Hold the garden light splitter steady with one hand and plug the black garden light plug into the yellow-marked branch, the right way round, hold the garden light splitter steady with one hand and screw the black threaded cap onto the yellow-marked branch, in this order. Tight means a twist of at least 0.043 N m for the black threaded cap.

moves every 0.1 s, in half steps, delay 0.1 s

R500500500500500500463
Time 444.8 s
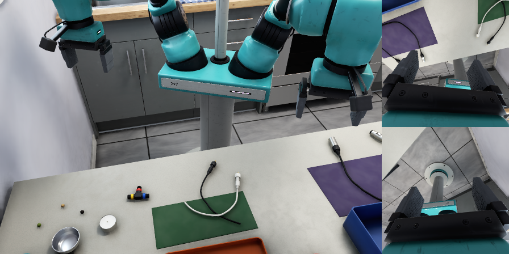C541 R429595419500600500404500527094 L562595366500600500404500527094

R504506494500502500500
R509514483500506500500
R520530463500514500500
R531544442500522500500
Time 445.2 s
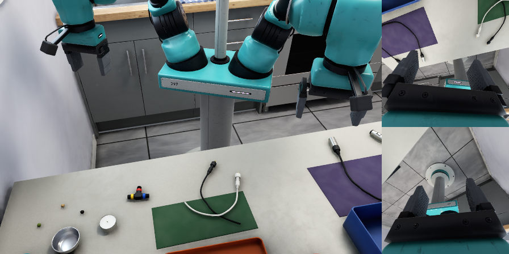C541 R431597416500600500405500530068 L562595366500600500404500527094

R538554430500528500500
R540554426500532500500
R540552426500534500500
R540552424498538500500
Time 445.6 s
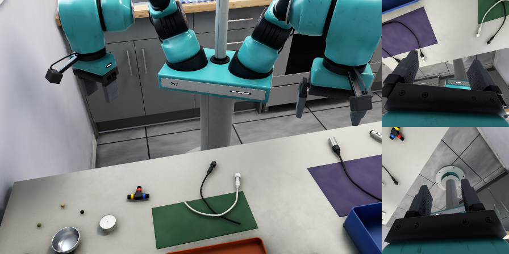C541 R439608401500600500413500550057 L562595366500600500404500527094

R540552426498540500500
R540552426500540500500
R540552428500542500500
R536550432498542500500
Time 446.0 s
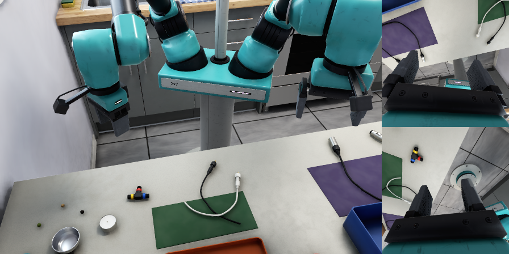C541 R448620385500600501432500574057 L562595366500600500404500527094

R536552432498542500500
R538556432500544500500
R534558434500544500500
R533564438498546502500
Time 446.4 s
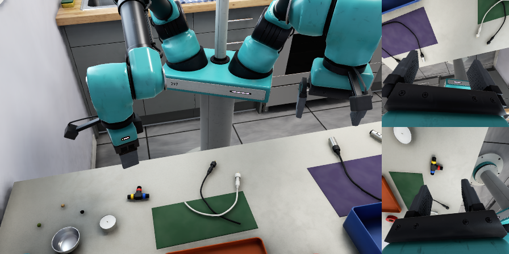C541 R456631370501600501460500592057 L562595366500600500404500527094

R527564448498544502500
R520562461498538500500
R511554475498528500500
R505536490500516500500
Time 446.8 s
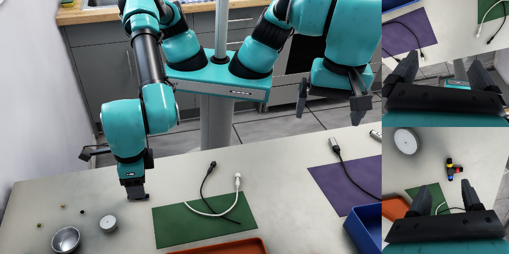C541 R461645360500600500489500599057 L562595366500600500404500527094

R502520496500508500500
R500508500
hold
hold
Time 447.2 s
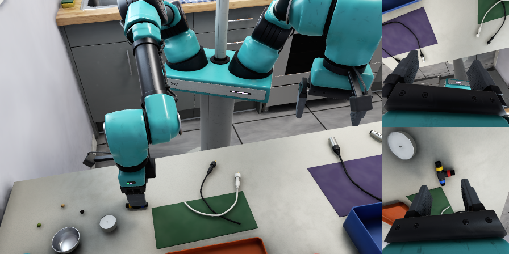C541 R461649359500600500495500600057 L562595366500600500404500527094

hold
R500500498
R502504492
R503508484500502500500
R503518476
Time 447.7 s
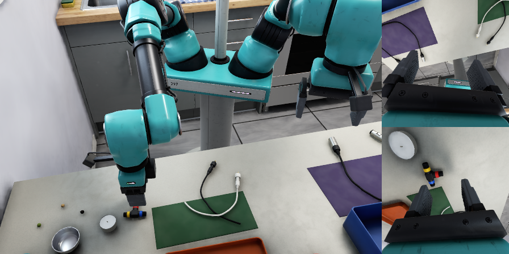C541 R461649359500600500495500600057 L562595366500600500404500527094

R503526474500502500500
R501534484500502500500
R502532494
R500530498
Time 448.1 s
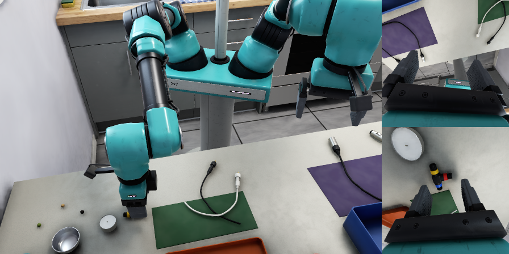C541 R462654354500600501496499600057 L562595366500600500404500527094

R500524500500500500492
R500514500
R500508500
hold
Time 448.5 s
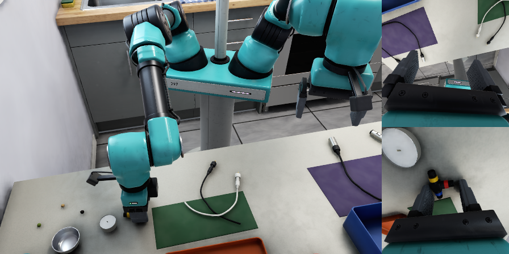C541 R462659354500600500497500600050 L562595366500600500404500527094

hold
R500500500500500500460
R500500500500500500460
R500500500500500500460
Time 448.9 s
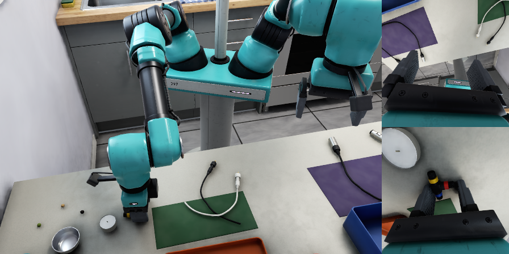C541 R462660354500600500497500600040 L562595366500600500404500527094

hold
hold
hold
R500486500
R500466502
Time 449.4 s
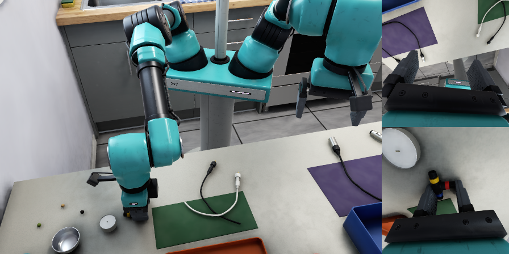C541 R462660354500600500497500600036 L562595366500600500404500527094

R496436504498496500500
R492416508500490498500
R491424513500472496500
R491442513498452492500
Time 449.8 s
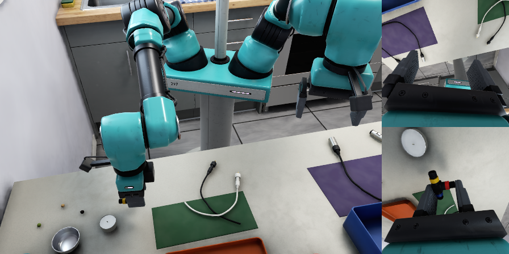C541 R461646355501600500491500600036 L562595366500600500404500527094

R491456513495442490500
R489464513495442490500
R491474513496442492500
R491478513494442492500 L498502500500500500460
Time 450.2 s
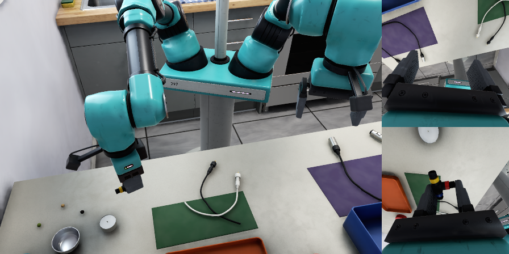C541 R459636358508600498450506587036 L562595366500600500404500527094

R491480513492442492500 L490510503502500500460
R489480513489440491500 L476520507506502498460
R489484513490442493500 L453536511512504497460
R489484515488442493500 L433552518516504495466
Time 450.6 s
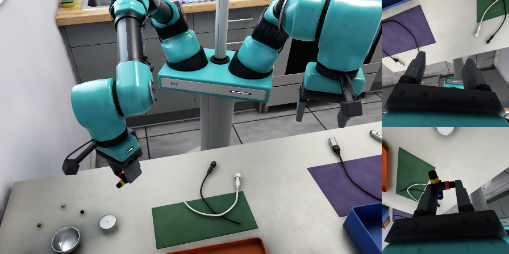C541 R457633360514599496422514561036 L560598366500600502404500527070

R489486515486442493500 L421560520520504495500
R489486515486444495500 L421554520522506493500
R489488513484442495500 L421554520524506493500
R489488515482442495500 L423554520526506493500
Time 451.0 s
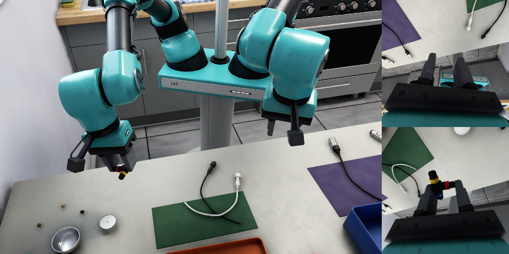C541 R454629364522597493404523515036 L542611371506598518405500532036

R487490517482442495500 L421556520528508490500
R485490517482444497500 L423556522528508490500
R485490517480444497500 L425554522528508490500
R485490519478444497500 L425560520527510488500
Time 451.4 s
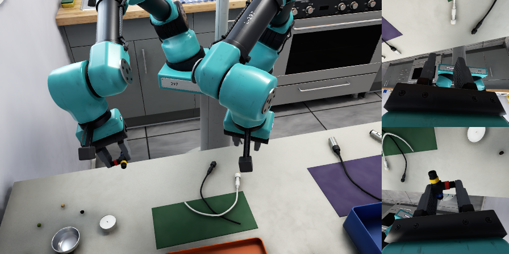C541 R451627367528595490408524469036 L525623376514592537407499537036

R483490519476444497500 L431562520527510486500
R481492521476446499500 L439566517529508486500
R479492523478452499500 L453566515525508489500
R479492523482458499500 L465564512522508491500
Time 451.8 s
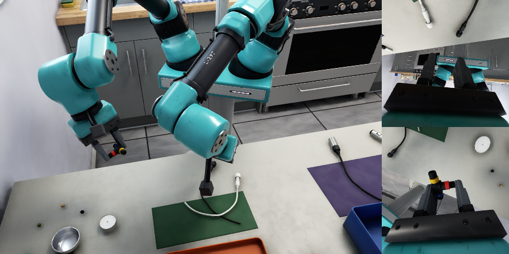C541 R448625372534593486429516432036 L511636380526580554410500543036

R483492521488472501500 L482548507514504493500
R487496515494486500500 L494532502508502496500
R492498508 L500514500
hold
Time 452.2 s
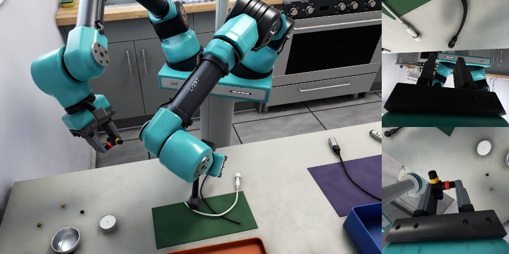C541 R444624376537592485442510419036 L507645381531574560411500546036

hold
hold
L501502510
L499506520
L500512528
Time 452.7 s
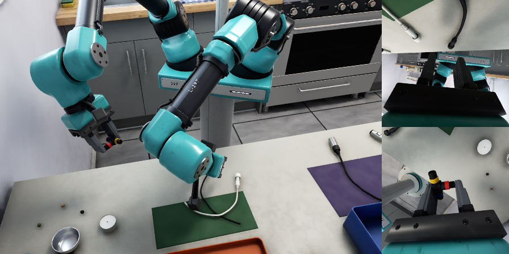C541 R444624376537592485442510419036 L507646382531574560411500546036

L500520532
L499528524
L499534510500502500500
L500532502
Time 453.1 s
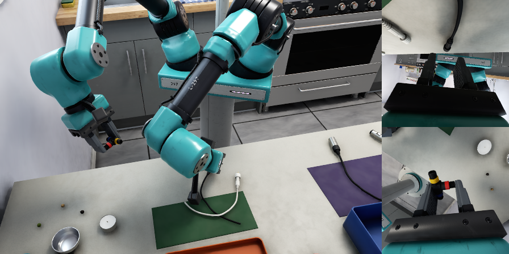C541 R444624376537592485442510419036 L507650388531574560411500546036

L500526500500500500492
L502516500
L500510500
hold
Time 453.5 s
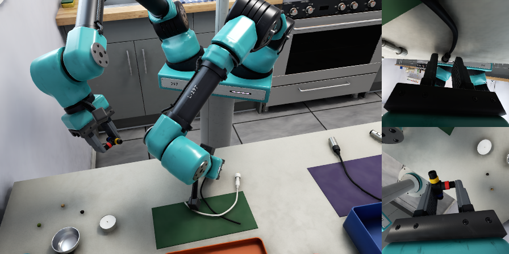C541 R444624376537592485442510419036 L507656388532574560411500546028

hold
L500500500500500500472
hold
hold
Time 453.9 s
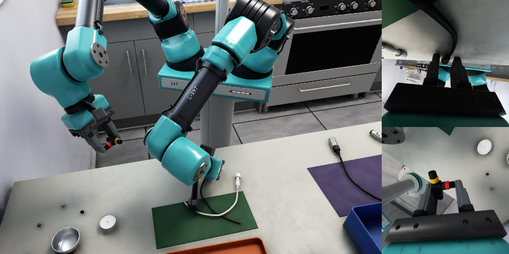C541 R444624376537592485442510419036 L507656388532574560411500546024

hold
hold
hold
L500484498
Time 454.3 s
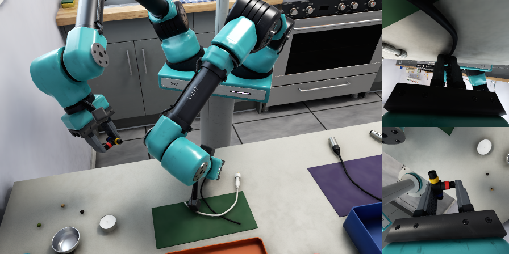C541 R444624376537592485442510419036 L507656388532574560411500546009

L498464498
L488436493
L477412485498498502500
R500498500498500500500 L465410476486488509500
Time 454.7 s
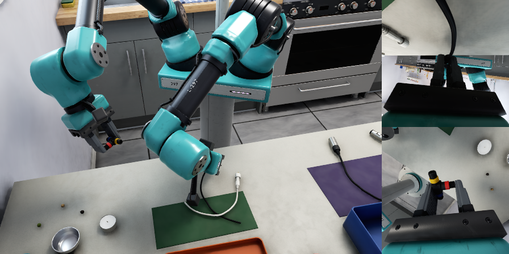C541 R444624376537592485442510419036 L506648387531574560411500546009

L454416471477476517500
L448432467471468524500
L446444467470464528500
L442450467468460530500
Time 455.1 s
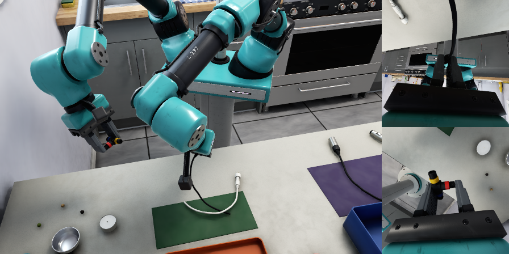C541 R444624376537592484442509419036 L498632382518583553407497536009

L440454465468458532500
L442462467472456532500
L444468469474456532500
L442470471476454535500
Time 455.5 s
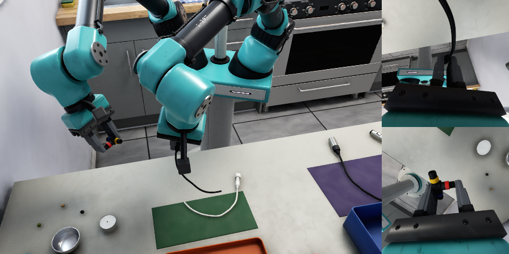C541 R444624376537592484442509419036 L484621374482593530402479506010

L442472473476452537500
L443478475480452537500
L441482479482452537500
L447488487486458535500
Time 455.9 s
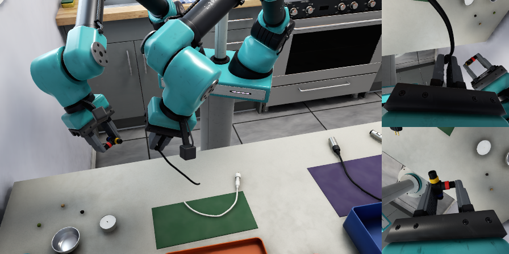C541 R444624376537592484442509419036 L472615368452587503414453479010

L456494494488464531500
L468502502493476520500
L476504507497486510500
L488504505498494504500
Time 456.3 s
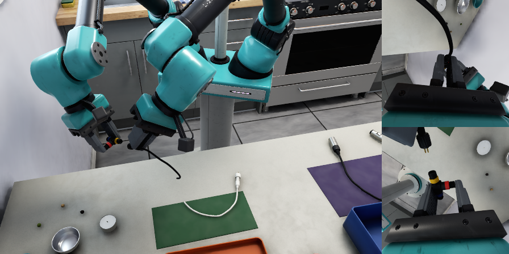C541 R444624376537592484442509419036 L462613367436575482434435463010

L496502502
hold
hold
hold
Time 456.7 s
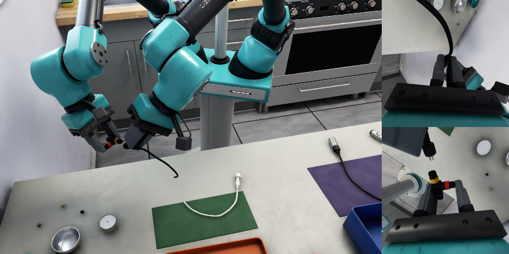C541 R444624376537592484442509419036 L460614367435573479436433462010

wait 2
L498498504
L496498506
L494498508
L494498508498500500500
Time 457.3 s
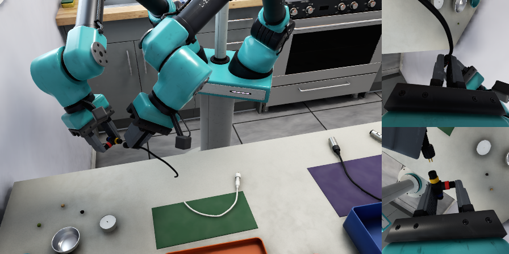C541 R444624376537592484442509419036 L460613368435573480436433462010

L494498508
L492500506
L492502506
L492504506
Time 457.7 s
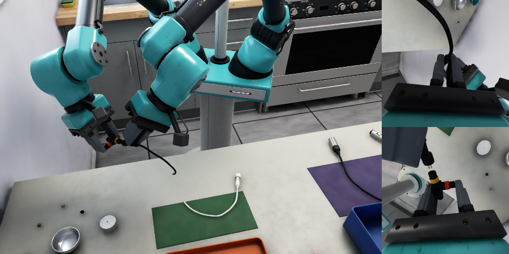C541 R444624376537592484442509419036 L459613370435573479436433463010

L494504504
L494504504
L492504506
L492504506
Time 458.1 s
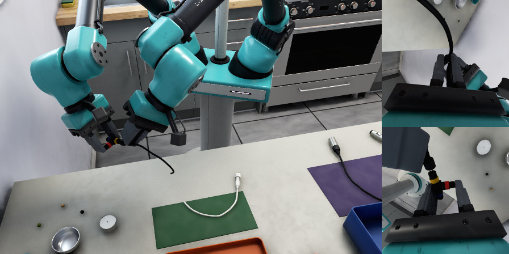C541 R444624376537592484442509419036 L458614371435573479436433463010

R502500500500500500500 L490504507
L490504507
L490504509
L488506509
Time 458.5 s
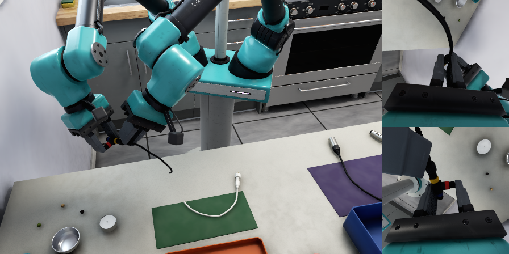C541 R444624376537592485442509419036 L456614372436573478436433463010

L488506509502500502500
L487508511
L487508511
L485508511
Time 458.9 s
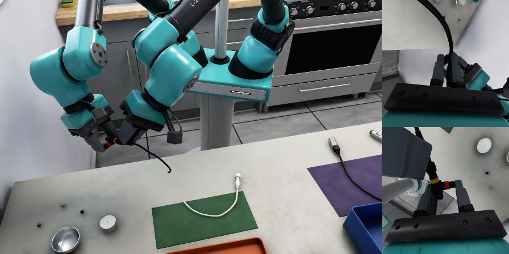C541 R443624376536592485443509419036 L456615372436573478437433462010

hold
hold
hold
hold
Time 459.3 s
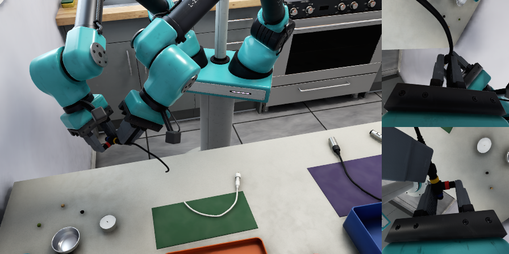C541 R443624376536592485443509419036 L455615373436573478437433462010

hold
L496502502
L502498498
L506498496
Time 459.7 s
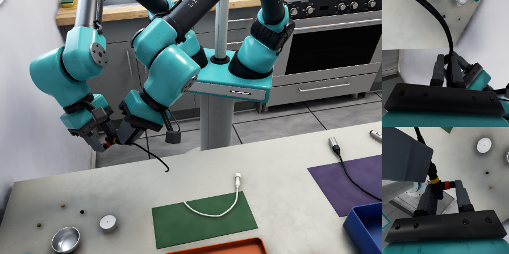C541 R443624376536592485442509419036 L455615373436573478437433462010

L506498496
L504498496
hold
hold
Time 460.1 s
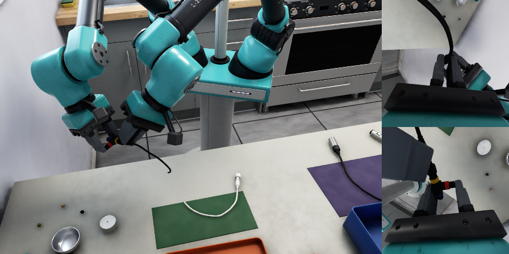C541 R444624376537592484442509419036 L456615372435573479436433462010

L502498498500500500516
hold
hold
hold
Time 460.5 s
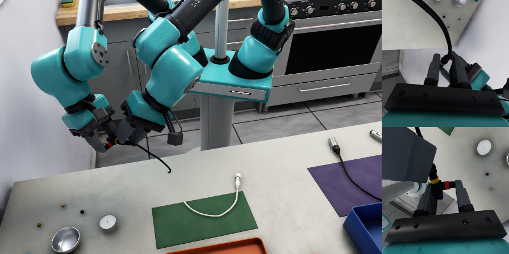C541 R444624376537592485442509419036 L456615372435573479436433462025

hold
L500502500506506504500
L498504500514514507500
L496506500523524513500
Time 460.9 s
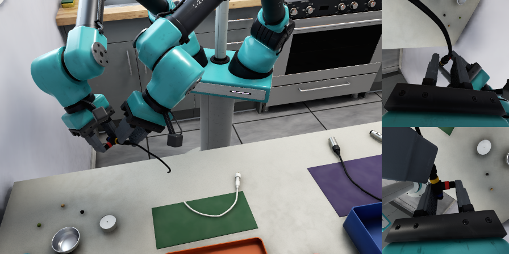C541 R444624376537592485442509419036 L456615372434573481436433462026

L494504502527530517500
L496504502529532518500
L494504502531534520500
L494504500533534520500
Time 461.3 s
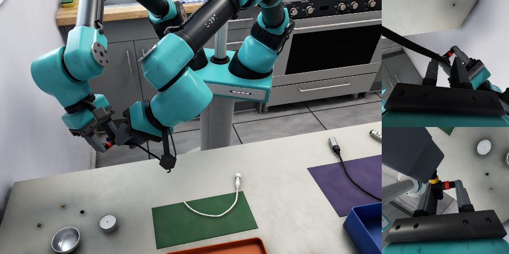C541 R444624376537592485442509419036 L455616373425564513436433463026

L496504500533534518500
L496506502531534518500
L496506502531532518500
L496506502525524515500
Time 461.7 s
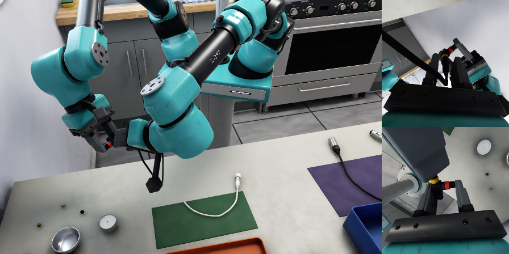C541 R444624376537592485442509419036 L454616373424547545436433463026

L498504502515516509500
L498500502
L500502500504502502500
hold
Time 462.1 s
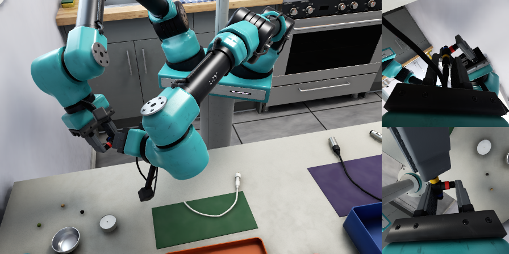C541 R444624376537592485442509419036 L454617373427538556436433463026

hold
hold
hold
hold
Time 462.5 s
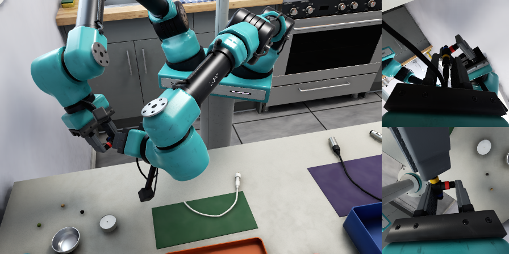C541 R444624376537592485442509419036 L454617373427538557436433462026

hold
hold
hold
hold
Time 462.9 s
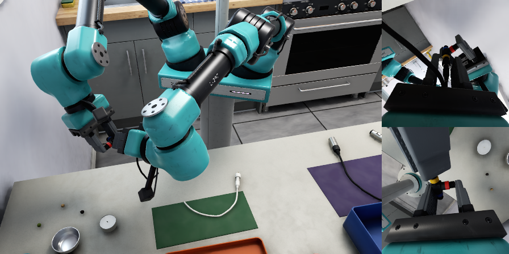C541 R444624376537592485442509419036 L454617373427538557436433462026

hold
L500500498500500500497
L500500498496504506475
L500500500469516526500
L502500500441530547500
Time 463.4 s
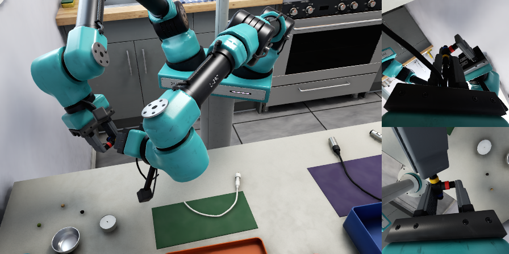C541 R444624376536592485442509419036 L453617373427537557438429466015

L502500500425538556500
L500502500425538558500
L500500500425538558500
L500500500423538558500
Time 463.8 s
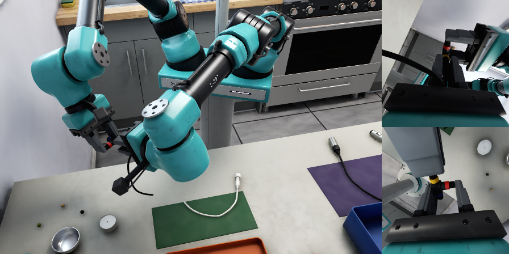C541 R444624376536592485442509419036 L453617373427537557473407526014

L500500500425538558500
L502500500425540558500
L502502500423538558500
L500500500425538558500
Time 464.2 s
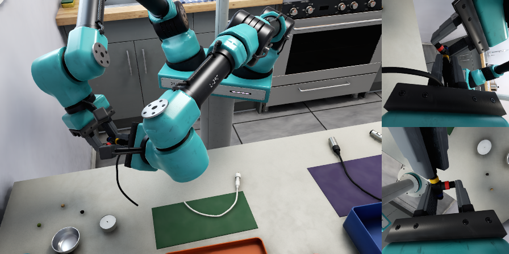C541 R444624376536592485442509419036 L453617373427537557519430569014

L500500500425538558500
L500502500425538558500
L502500500425538558500
L502502500425538558500
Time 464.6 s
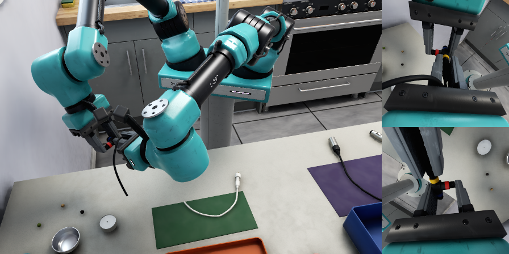C541 R444624376536592485442509419036 L453617373427537557559493580014

L502500500425538558500
L500500500423538558500
R498498500 L500500500423538558500
L500500500431536554500
